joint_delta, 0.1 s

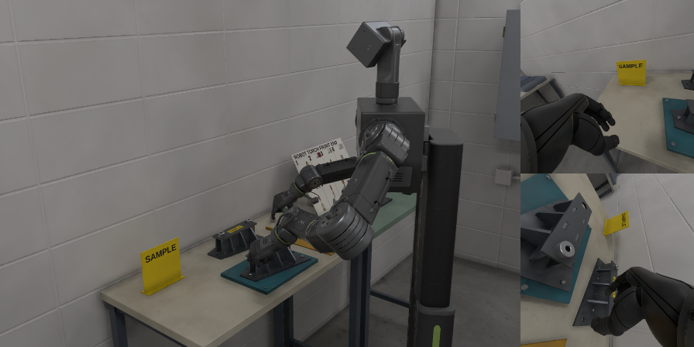R joints -23 49 -8 122 11 -49 3, 398 -330 138, 21 -39 -90, 88 48 0, 26, tips 13 13 104, 12 66 105, 5 37 62, -8 33 55, -18 32 49. L joints 39 65 -81 131 7 -53 108, 401 153 190, 7 -44 -89, -98 -19 1, 14, tips 13 -26 104, 20 -52 105, 5 -52 105, -9 -33 56, -18 -33 50. Torso joints 937. Base. Camera 196 1506 870, 14 -95 -29, -99 -14 -3

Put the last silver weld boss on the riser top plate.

R518484547417499498536501t500500500i500500500m500500500r500500501l500500500 L500500500500500500500501t500500500i500499500m500500500r500500500l500500500 B500500500
